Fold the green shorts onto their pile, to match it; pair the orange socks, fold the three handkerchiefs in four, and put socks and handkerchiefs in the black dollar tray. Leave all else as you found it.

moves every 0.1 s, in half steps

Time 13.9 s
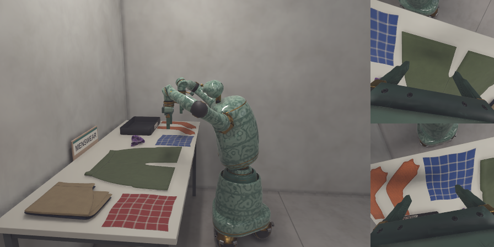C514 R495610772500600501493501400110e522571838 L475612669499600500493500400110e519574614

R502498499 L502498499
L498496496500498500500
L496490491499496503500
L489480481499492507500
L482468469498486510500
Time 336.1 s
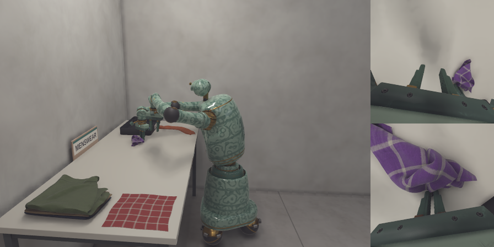C514 R420661751499600500426500567003e479604793 L447630704494600502406494532037e481587640

hold
R501504502500500500505
hold
R502504499500500500495
R502502499
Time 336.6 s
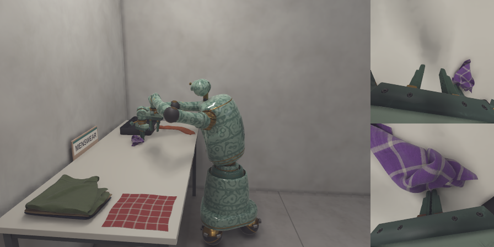C514 R420661751499600500426500567002e479604794 L447630704494600502406494532037e481587640

hold
hold
R503504501
hold
hold
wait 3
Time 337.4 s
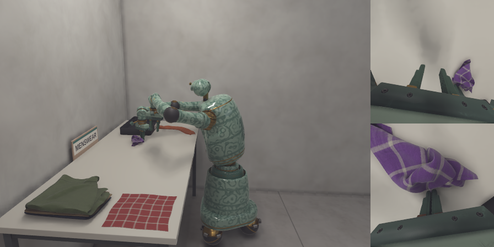C514 R420661751499600500426500567002e479604794 L447630704494600502406494532037e481587640

R500498500
R502494499
R502486499
R502476499
R503466497
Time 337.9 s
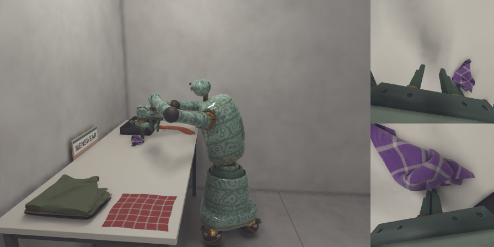C514 R420658751499600500426500567002e479603794 L446630704494600502406494532037e481587640

R503460497501502497500
R504452498
R505446498
R505442498
R507442497
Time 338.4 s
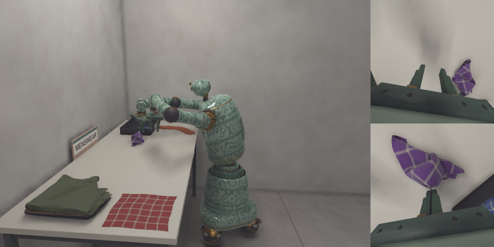C514 R421645750500600500426500567002e481596790 L446630704494600502406494532037e481587640

R510442498500500504500
R509440500501500506500
R509440500501500506500
R512440497501500506500
R514442498501500508500
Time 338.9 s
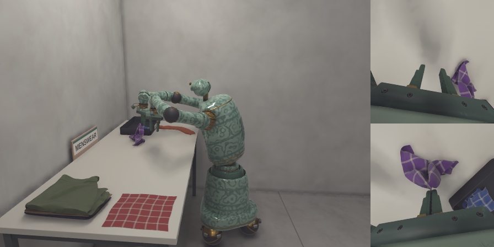C514 R423629749495600501426495567002e482586793 L446630704494600502405494532037e481587640

R513442501500500509500
R515442500499500507500
R515440500501500506500
R514442498501500506500
R514442498501500508500
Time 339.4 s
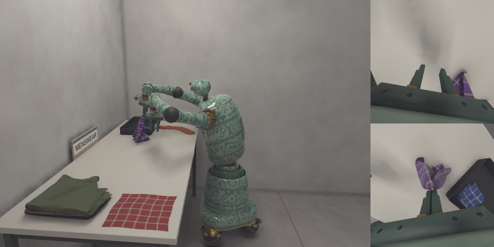C514 R427614749488599501427490567002e485577797 L446630704494600502405494532037e481587640

R518442501500500509500
R519442503500500509500
R515442504501500508500
R515444504501500508500
R519444507500500509500
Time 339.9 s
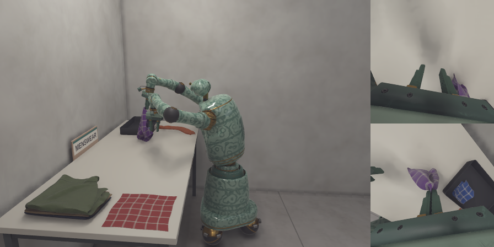C514 R431599750479598502428484567002e490568799 L446630704494600502405494532037e481587640

R520444511500500509500
R520444511501500508500
R522444510501500508500
R521444512501500508500
R522446514500500509500
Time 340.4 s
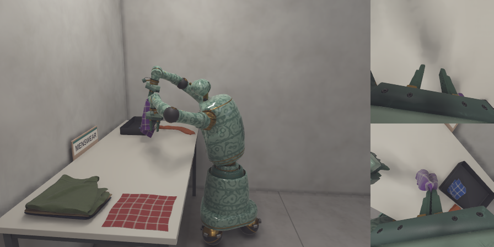C514 R436585753472596503429477567002e496559803 L446630704494600502406494532037e481587640

R519454513501500508500
R516460510501500506500
R514468507500500504500
R512474508500500504500
R509482505
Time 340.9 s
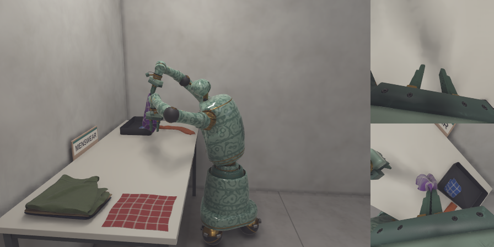C514 R440576756467594503430474567002e500554805 L446630704494600502406494532037e481587640

R506488504
hold
hold
hold
hold
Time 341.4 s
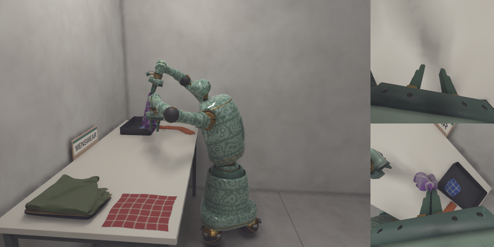C514 R440575756467594503430474567002e501553805 L446630704494600502406494532037e481587640

hold
hold
hold
hold
hold
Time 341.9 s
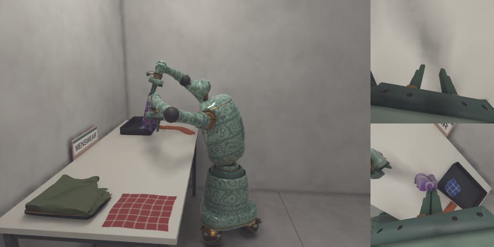C514 R440575756467594503430474567002e501553805 L446630704494600502406494532037e481587640

hold
hold
hold
hold
hold
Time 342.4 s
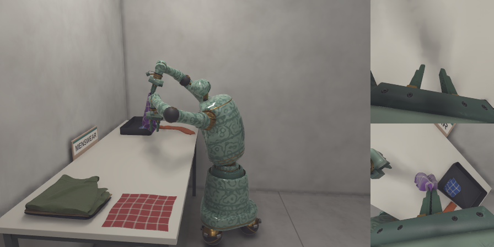C514 R440575756467594503430474567002e501553805 L446630704494600502406494532037e481587640

hold
hold
hold
hold
hold
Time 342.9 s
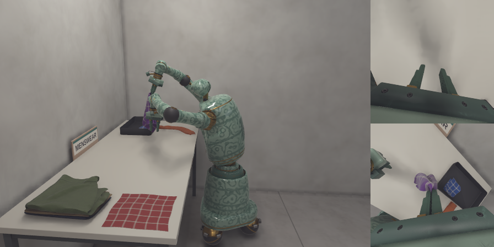C514 R440575756467594503430474567002e501553805 L446630704494600502406494532037e481587640

hold
hold
hold
hold
hold
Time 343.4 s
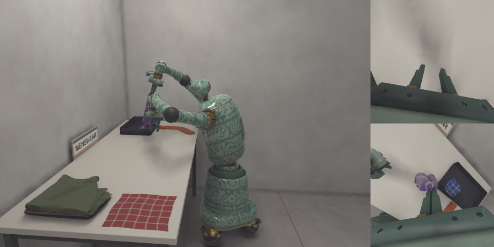C514 R440575756467594503430474567002e501553805 L446630704494600502406494532037e481587640

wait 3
R502498499500502500500 L501498502503498501500
R502498499498504501500 L502498504504496500500
R502498499498506501500 L501498506505496502500
R501500502498506501500 L501496508507494501500
R501500502498508501500 L500496509510492502500
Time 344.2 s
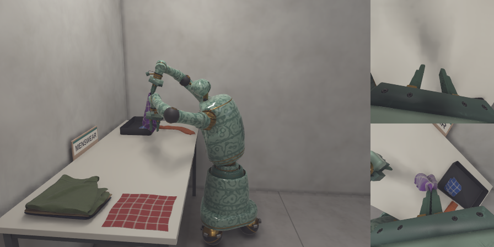C514 R440575756467594503433474570002e501553805 L446630706493600506405492529037e481587639

R502498499496510502500 L500496511512492503500
R502498499496512500500 L499494513514490502500
R502498499494514501500 L500492515517488503500
R502498499494516501500 L501494517517486503500
R503498501494516501500 L500492520520486504500
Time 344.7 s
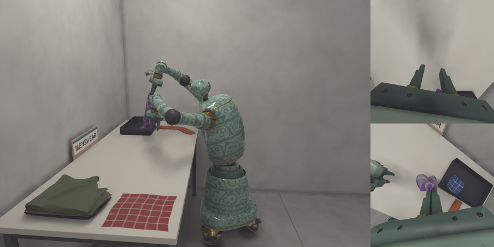C514 R440575756467594502442477578002e501553805 L446628709490598518402486518037e483590636

R503498501494516501500 L498492521521484504500
R500500500494518501500 L498492521522484505500
R500500500494518501500 L500492520522484505497
R502498499494518501500 L500490520522484505500
R503498501494518501500e495506502 L498490521521484504500
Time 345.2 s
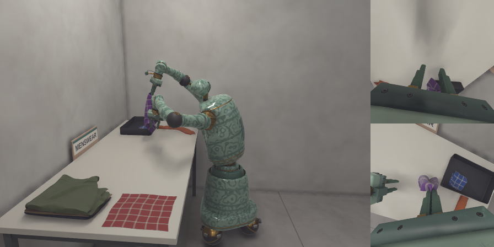C514 R440575756467594502455482587002e500554806 L445626714481592535402480500034e486593633

R503498501494520501500 L498490521521484504500
R500500500494520501500 L497490519522484505500
R502498499494518501500 L499490518522484505500
R502498499494518501500 L500490520521484504500
R501500502492518501500 L498490521521484504500
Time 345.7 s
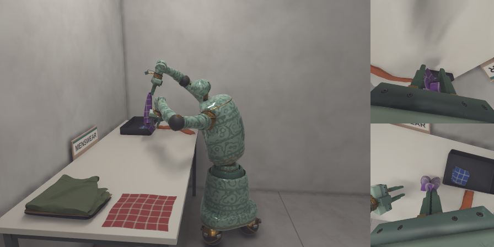C514 R440575756467594503471487595002e500554805 L445624720472583548404479481034e488596630

R501500502492518501500 L497490519522484505497
R503498501494518501500 L499490518522484505497
R502498499494518501500 L499488518521484504500
R502498499494518501500 L499488518521484504500
R502498499494518501500 L499490518522484505500
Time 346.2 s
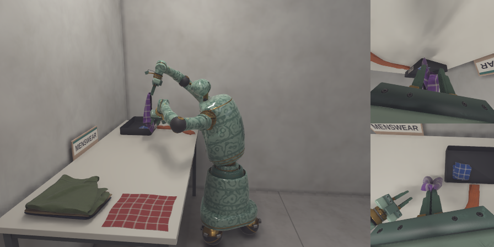C514 R440575756466594502487493599002e499555806 L444622724461571558409481463031e491599627

R502498499494518501500 L498490516522484505500
R502498499494518501500 L498488516522484505500
R503500501492518501500 L499490518521484504500
R503500501492518501500 L497490517521484504500
R501498502494518501500 L497490517521484504500
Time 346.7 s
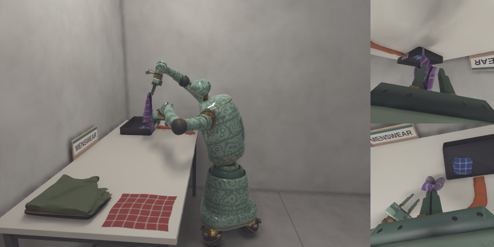C514 R440575756466594502504499600002e499555807 L443619729448557564417486446031e492601626

R500498500494518501500 L498490516522484505497
R502498499494518501500 L499488513521484504500
R503500501494516501500 L499490513520486504500
R502500499496514500500 L499490512517488503500
R500500500496514500500 L499492512514488502500e491502504
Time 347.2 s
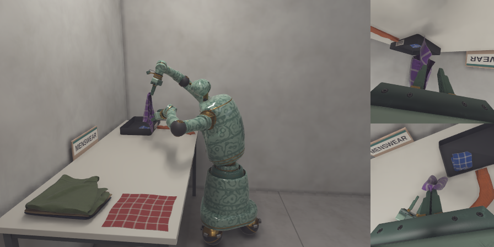C514 R440575756466594502519504598002e499555806 L442617732438543566426494433028e491604627

R502498499496512502500 L498492510512490503500e492498506
R503498501496510502500 L497494508510492502500
hold
R500500500497504499500 L501498502503498501500
R502498499498504501500 L501498502
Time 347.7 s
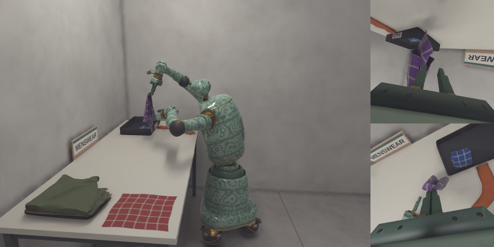C514 R440575756466594502527507596002e499555806 L441616734433537565430498429028e489604628

R502498499498504501500 L501498502
hold
hold
hold
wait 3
L499498503
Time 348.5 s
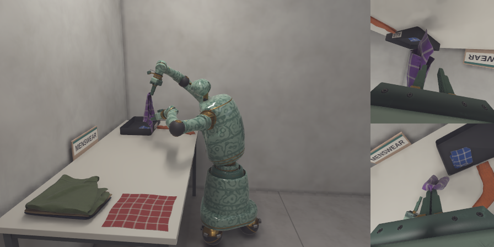C514 R440575756466594502528508596002e499555806 L441615734433537565430498429028e489604628

L495500504
L491502509
L486504513
L480504518
L475506522500500500497
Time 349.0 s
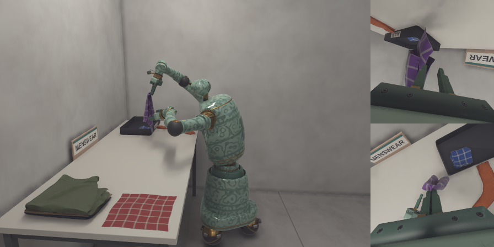C514 R440575756466594502528508596002e499555806 L438616737433537565430498429028e485604631

L474508525
L474508525
L476508524
L476508524501500502500
L476510524
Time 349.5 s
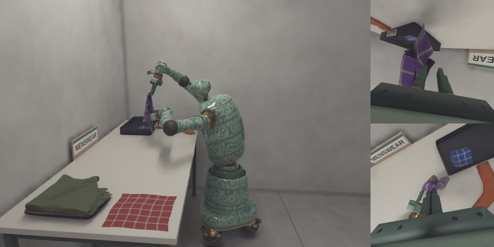C514 R440575756466594502528508596002e499555806 L430619744433537565430498429025e478606637

L476510524
L480510520
L485508516
L492504510
L495502509
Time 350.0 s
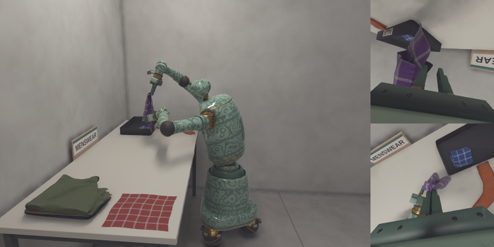C514 R440575756466594502528508596002e499555806 L425622748433536565430498429025e474608642

hold
hold
hold
hold
hold
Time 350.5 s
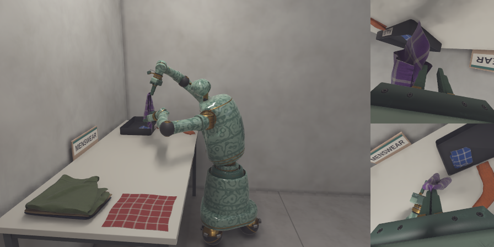C514 R440575756466594502528508596002e499555806 L425622749433536565430498429025e474609643

hold
hold
hold
hold
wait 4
L502498499500502500500
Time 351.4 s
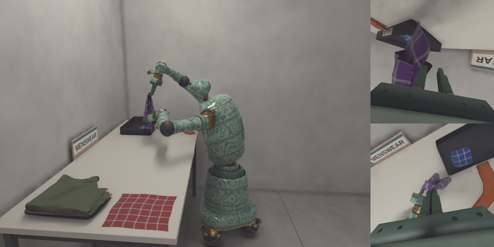C514 R440575756466594502528508596002e499555806 L425622749433536565430498429025e474608643

L500498500500504500500
L500498500499508503500
L500498500498512505500
L498498501498516505500
L498498501498518505500
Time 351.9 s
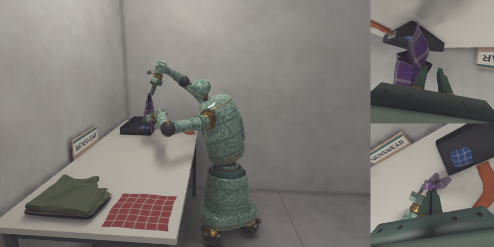C514 R440575756466594502528508596002e499555806 L424622749439535571423495436025e475608641

L498498501496520506500e509486487
L498498501496520506500
L497496499497520508500
L497498499497522508500
L499498498496522506500
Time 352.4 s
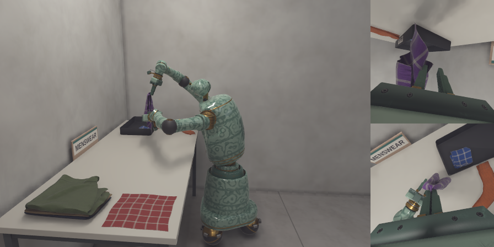C514 R440575756466594502528508596002e499555806 L423622749451535580413488452025e477605639

L497498499496520506500
L497498499498516505500
L500498500498512505500e500482504
L500498500498508505500
R503498501 L500496500499506503500
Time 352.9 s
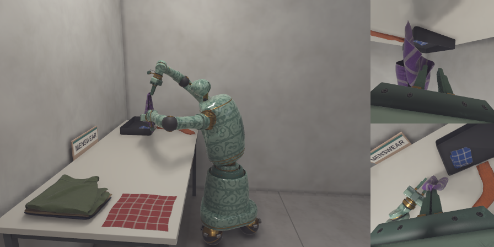C514 R440575756466594502528508596002e499555806 L423621749460534585408483463025e478600639

hold
hold
hold
L502500504
L501502506
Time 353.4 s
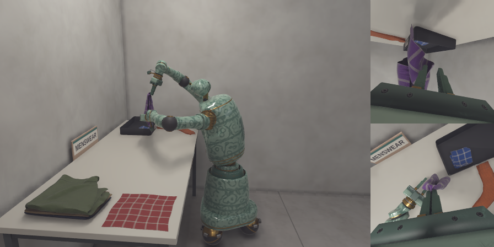C514 R440575756466594502528508596002e499555807 L423622749461535585408484464025e478600639

L501502506
L501502506
L501502508
L501502508
hold
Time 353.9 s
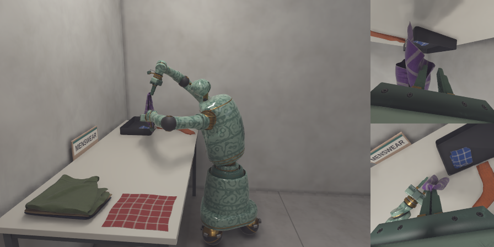C514 R440575756466594502528508596002e499555806 L423622751461535585408484464025e477600640

hold
L502500499
L500500500500500500488
hold
hold
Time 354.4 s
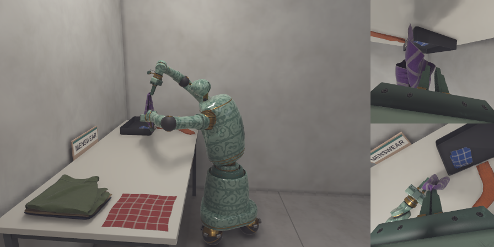C514 R440575756466594502528508596002e499555806 L422623751461535585408484464013e476600640

hold
L502498499500500500487
hold
hold
hold
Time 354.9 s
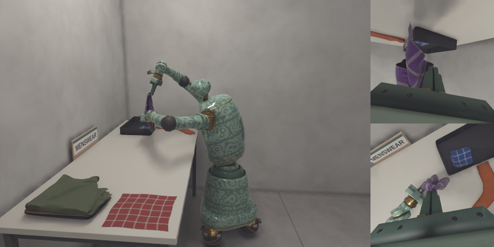C514 R440575756466594502528508596002e499555807 L422623751461535585408484464002e476600640

hold
hold
hold
hold
L502498499
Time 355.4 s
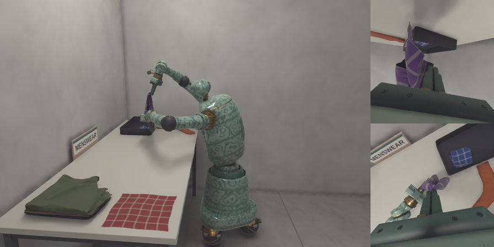C514 R440575756466594502528508596002e499555807 L422623751461535585408484464002e476600640

R503500501502498499500 L502498495498500501500
R504500500502496499500 L504496489496502502500
R506498499503494501500 L504496485494502501500
R507498501503490501500 L504494480491502500500
R509500500504488500500 L506492475489502500500
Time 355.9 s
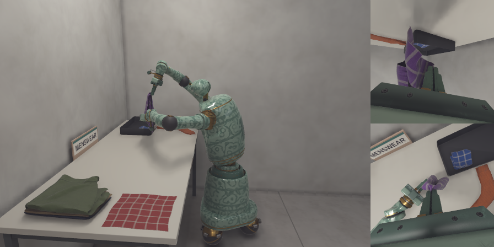C514 R441575756465594502522506597002e499555807 L423622747462539584408482466002e478599639

R509502500506486499500 L508490470487502501500
R511502500506484499500 L509490467486502502500
R512502501506482499500 L510488463483504501500
R512504503506480499500 L512486459480504500500e521480484
R514504502508480499500 L513484457478504501500
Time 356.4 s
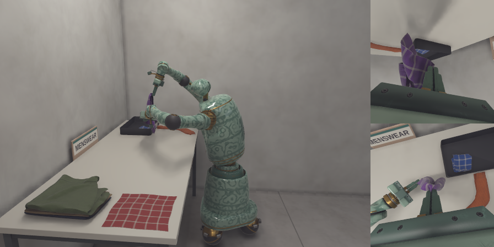C514 R443577756466594502506500600002e499555810 L426619738464551578407476472002e483596634

R513504501508480499500 L514482458478504501500
R513506501508478499500 L514482458480504500500
R512508501508478499500 L515482460480504500500
R513506501508478499500 L516480462479504503500
R513506501509478500500 L517480464479504503500
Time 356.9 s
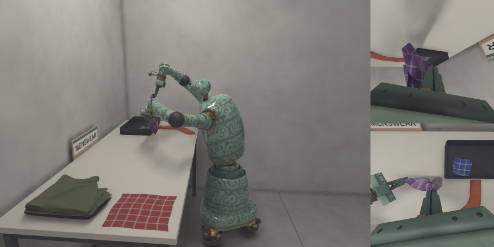C514 R446579756466594503486492599002e500554812 L429614727465564569406471480002e488592631

R514506502509478500500 L517480466480504500500
R512508503508478499500 L516478468480502500500
R512508501508478499500 L517478470478502501500
R512508501508478499500 L519478469478504501500
R513508501508480499500 L522476470480504500500
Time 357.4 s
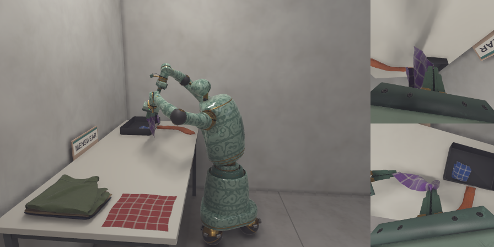C514 R449581757466594503467485593002e500554815 L434609718467575557406468489002e491588630

R513510501508480499500 L522474470480504500500
R512512501509478500500 L522472470478504501500
R512512501509478500500 L524472471478504501500
R512512501506478499500 L526470475480504500500
R512512501506478499500 L526470475480504500500e502488504
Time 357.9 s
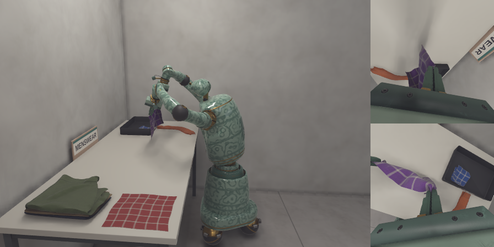C514 R452584757466594503449479583002e500554818 L440601711468584544406466498002e493582630

R512514501508478499500 L526468475480504500500e496492506
R511514500508480499500 L526468475480504500500e495490509
R511512500508482499500 L526470480481504502500e498484510
R511512500506482499500 L523474483483502501500e498484510
R509510500504484500500 L520474486485502500500e500482509
